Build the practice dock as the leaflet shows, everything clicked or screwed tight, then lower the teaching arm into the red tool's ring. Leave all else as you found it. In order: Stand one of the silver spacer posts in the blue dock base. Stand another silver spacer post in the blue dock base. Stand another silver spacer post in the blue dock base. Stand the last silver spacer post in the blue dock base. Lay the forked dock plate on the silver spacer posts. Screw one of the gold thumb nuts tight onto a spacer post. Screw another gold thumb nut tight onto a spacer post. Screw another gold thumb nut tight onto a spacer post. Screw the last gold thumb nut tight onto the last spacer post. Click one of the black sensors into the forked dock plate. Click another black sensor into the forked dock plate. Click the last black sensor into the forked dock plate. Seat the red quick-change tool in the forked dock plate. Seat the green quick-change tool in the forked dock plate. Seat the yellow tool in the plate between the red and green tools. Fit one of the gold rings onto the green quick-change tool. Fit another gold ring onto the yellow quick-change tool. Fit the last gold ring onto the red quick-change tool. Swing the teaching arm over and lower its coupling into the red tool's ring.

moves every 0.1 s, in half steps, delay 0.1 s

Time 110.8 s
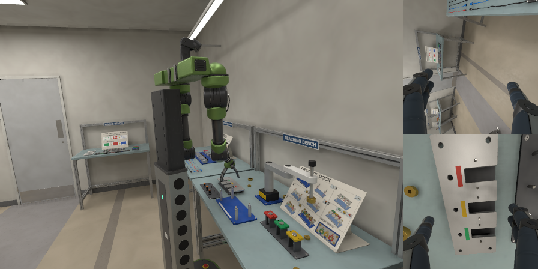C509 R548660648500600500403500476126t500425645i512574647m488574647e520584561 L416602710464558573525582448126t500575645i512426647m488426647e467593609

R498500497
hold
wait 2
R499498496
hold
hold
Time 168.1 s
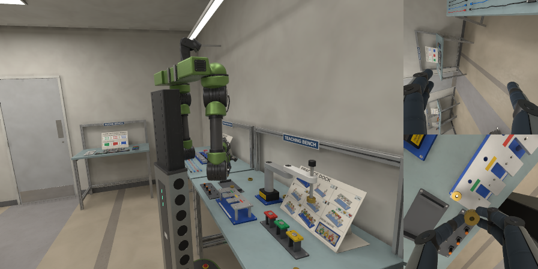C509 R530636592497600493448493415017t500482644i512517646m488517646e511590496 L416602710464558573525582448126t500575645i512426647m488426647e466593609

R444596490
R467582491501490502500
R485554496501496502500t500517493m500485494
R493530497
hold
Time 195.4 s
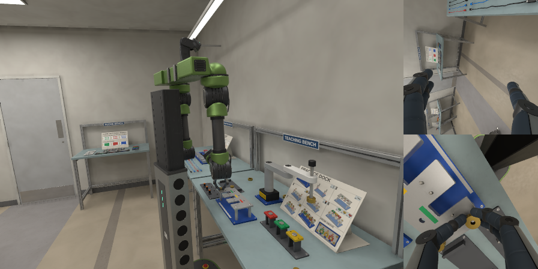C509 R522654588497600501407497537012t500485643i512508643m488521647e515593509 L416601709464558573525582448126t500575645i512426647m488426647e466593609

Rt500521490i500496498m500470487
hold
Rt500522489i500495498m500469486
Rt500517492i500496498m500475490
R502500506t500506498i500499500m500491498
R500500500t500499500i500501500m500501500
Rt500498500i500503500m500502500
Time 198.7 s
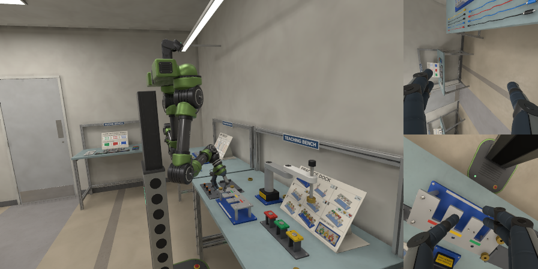C509 R513639553501600500426501567041t500471645i512529646m488529647e456588490 L418602724481558579514582444126t500575645i512426647m488426647e446593615

hold
hold
hold
hold
hold
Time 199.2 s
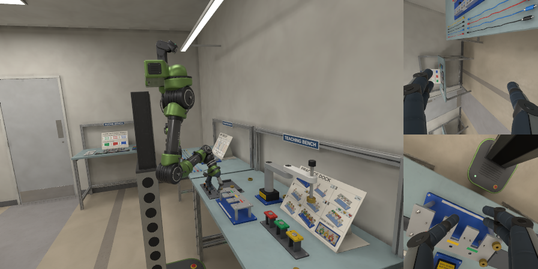C509 R511639552500600500428500570041t500471645i512529646m488529647e452588491 L423601726483558580511582443126t500575645i512426647m488426647e445593616

hold
hold
hold
hold
hold
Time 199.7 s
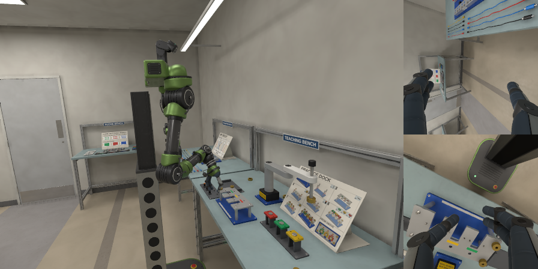C509 R509639552500600500428500570041t500471645i512529646m488529647e452588491 L421602726484558580512582443126t500575645i512426647m488426647e445593616

hold
hold
hold
R501494497500502500500
R519470478500508500500
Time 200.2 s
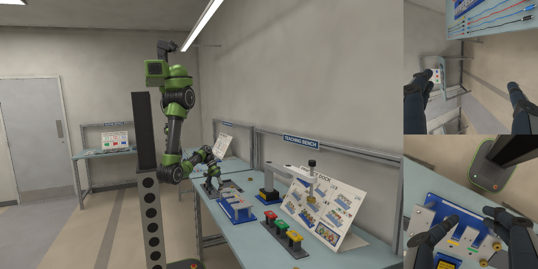C509 R510639552500600500428500570041t500471645i512529646m488529647e452588491 L421602726483558580511582443126t500575645i512426647m488426647e445593616

R540446456500516500500
R563436430500528500500
R577442411500538500500
R584458396500546500500
R587470387500550500500
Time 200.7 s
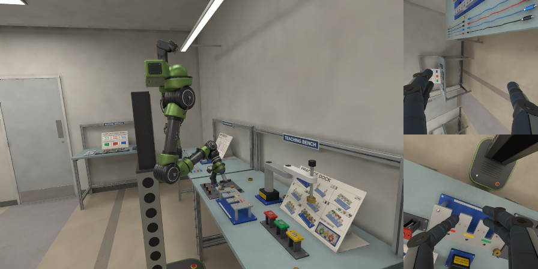C509 R520630541499600500440499580041t500471645i512529646m488529647e446589500 L421602726483558580511582443126t500575645i512426647m488426647e445593616

R587484382500550500500
R585494376500550500500
R583504373499546498500
R578510369499544498500
R572518368499538498500
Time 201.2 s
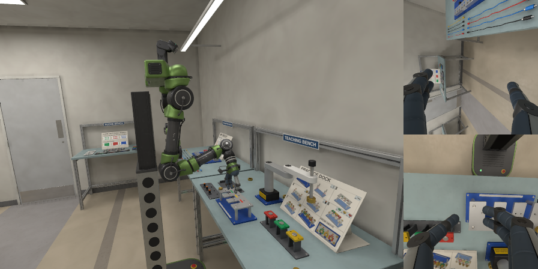C509 R536627518499600502470498595041t500471645i512529646m488529647e451592515 L422602726483558580511582443126t500575645i512426647m488426647e445593616

R568522366499534498500
R563528365499528498500
R557532364497524499500
R550536361497516499500
R546540362499510498500
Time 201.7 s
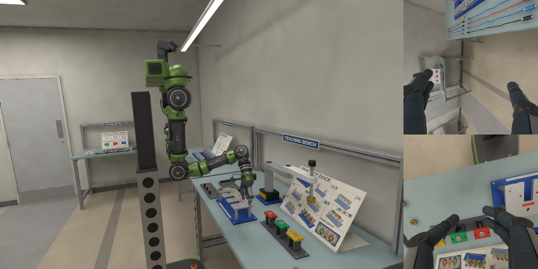C509 R549632491499600503491497600041t500471645i512529646m488529647e466593519 L422602726483558580511582443126t500575645i512426647m488426647e445593616

R540542361499504498500
R535546360499498498500
R529548359499490498500
R525550359499484498500
R520552360499476498500
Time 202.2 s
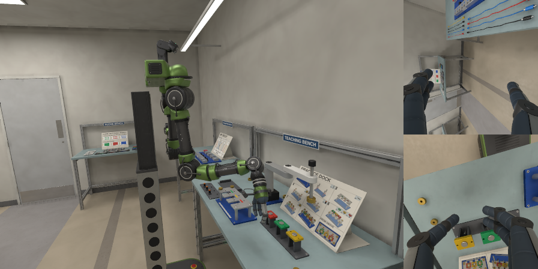C509 R557641464499600503491497600041t500471645i512529646m488529647e478593514 L422602726483558580511582443126t500575645i512426647m488426647e445593616

R516554361499470498500
R509558361499464498500
R504560364499458498500
R499562375499454498500
R496562391499456498500
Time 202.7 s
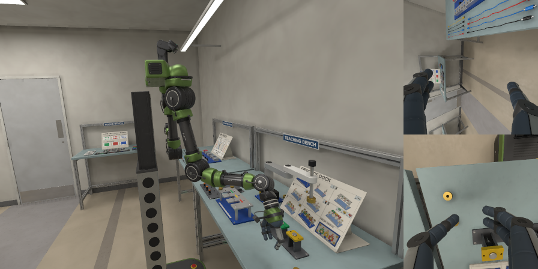C509 R559652436498600504469496595041t500471645i512529646m488529647e488590503 L422601726483558580511582443126t500575645i512426647m488426647e445593616

R497562425499466498500
R497558456
R498542482
hold
hold
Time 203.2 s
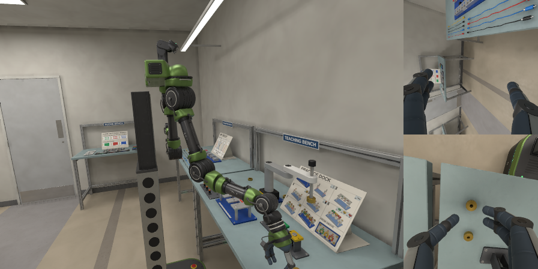C509 R559664423498600504452496588041t500471645i512529646m488529647e491588496 L422601726483558580511582443126t500575645i512426647m488426647e445593616

hold
hold
hold
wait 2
R498498504
hold
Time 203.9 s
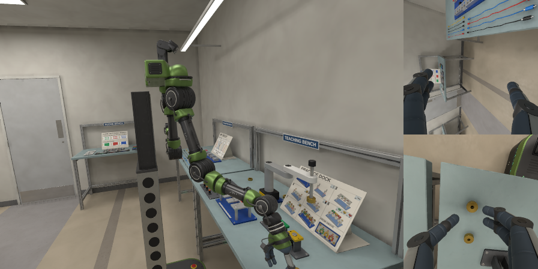C509 R559664423498600503452496588041t500471645i512529646m488529647e491588496 L422601726483558580511582443126t500575645i512426647m488426647e445593616

hold
hold
hold
R494520502499498498500
R491544501
R491562501
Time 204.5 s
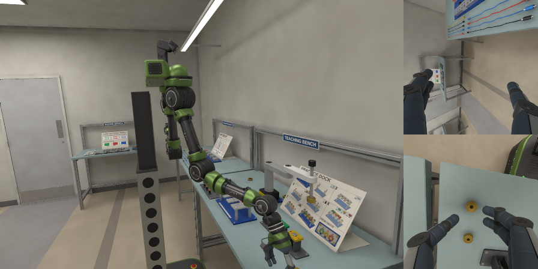C509 R558666424498600503452497588041t500471645i512529646m488529647e491588496 L422601726483558580511582443126t500575645i512426647m488426647e445593616

R494564502
R497546502
hold
hold
hold
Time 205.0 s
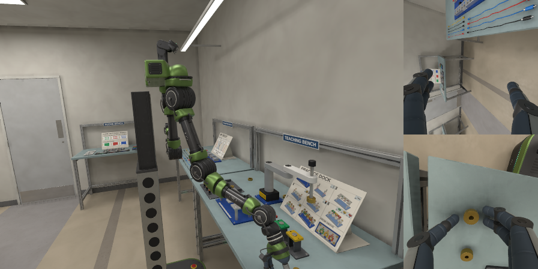C509 R558676424499600503451497587041t500471645i512529646m488529647e493587494 L422601726483558580511582443126t500575645i512426647m488426647e445593616

hold
R497500499t500508500i500492500m500491500
R499500498501500502500t500512500i500489500m500488500
Rt500512500i500488500m500488500
Rt500502500i500499500m500499500
Rt500505498i500496499m500495498
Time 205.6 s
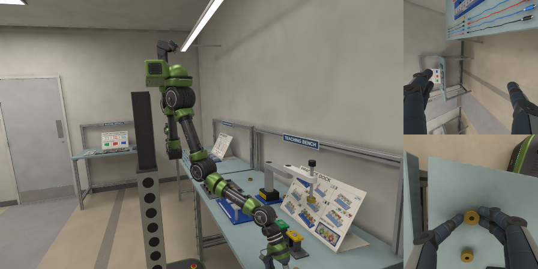C509 R558675424498600503451497587021t500481646i512519647m488519647e493587494 L422601726483558580511582443126t500575645i512426647m488426647e445593616

Rt500513494i500490496m500489495
Rt500520491i500484494m500483493
R497498499m500484494
hold
Rt500517493
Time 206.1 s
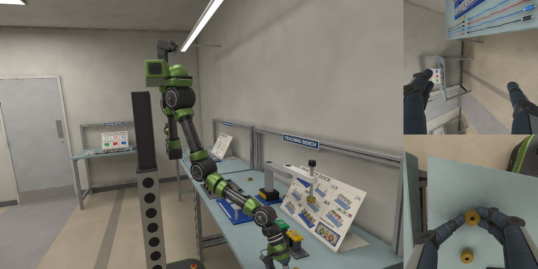C509 R558676424498600503451496587018t500483644i512518646m488518646e493587494 L422601726483558580511582443126t500575645i512426647m488426647e445593616

hold
R498496501
R498486501
R498474501
R498464501
R498460501
R498470501
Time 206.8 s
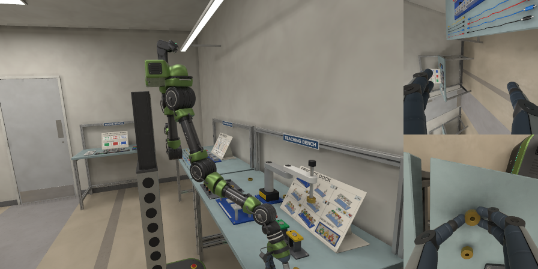C509 R558672424498600503452496587018t500483644i512518646m488518646e492588495 L422601726483558580511582443126t500575645i512426647m488426647e445593616

hold
hold
hold
hold
R494484545500496500500
R491470589500490500500
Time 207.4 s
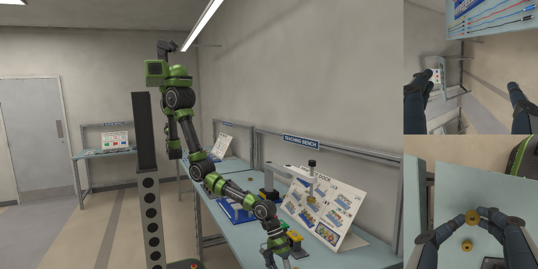C509 R558669424498600503451496587018t500483644i512518646m488518646e491588496 L422601726483558580511582443126t500575645i512426647m488426647e445593616

R488460632500482500500
R489454643500476500500
R491454649501470502500
R491454649501466502500
R494456650501464502500
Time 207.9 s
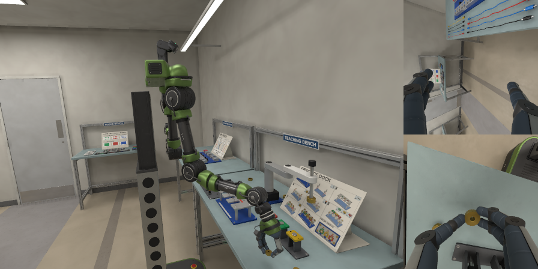C509 R556662449497600502440496580018t500483644i512518646m488518646e477593513 L422602726483558580511582443126t500575645i512426647m488426647e445593616

R495458649501462502500
R496460650503460501500
R496462650504458502500
R499464651504458502500
R502466651502458503500i500485494m500484494
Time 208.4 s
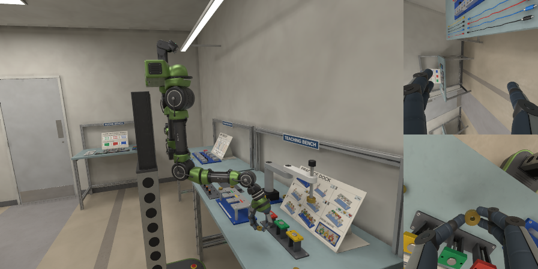C509 R556653479495600501421496561018t500483644i512518646m488518646e463593520 L422602726483558580511582443126t500575645i512426647m488426647e445593616

R503472653501458502500
R505476652501458502500
R506480654503458501500
R507484652503460501500
R510492649502466503500
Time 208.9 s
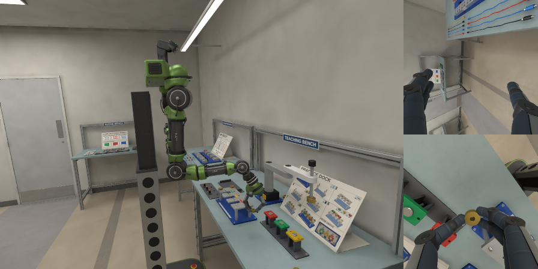C509 R557648509494600499407495536017t500483644i512518646m488518646e458593518 L422602726483558580511582443126t500575645i512426647m488426647e445593616

R509500637501472502500
R509514605501480502500
R505524571503488501500
R504524538503494501500
R501514516
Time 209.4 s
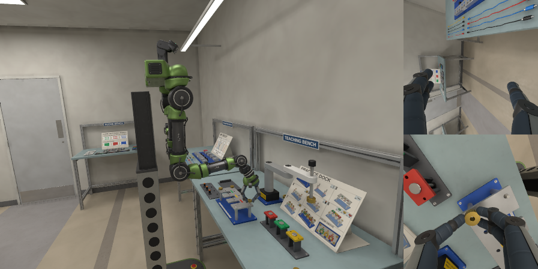C509 R559650532493600498402493520017t500483644i512518646m488518646e462593517 L422602726483558580511582443126t500575645i512426647m488426647e445593616

hold
hold
Rt500516494i500485494
hold
hold
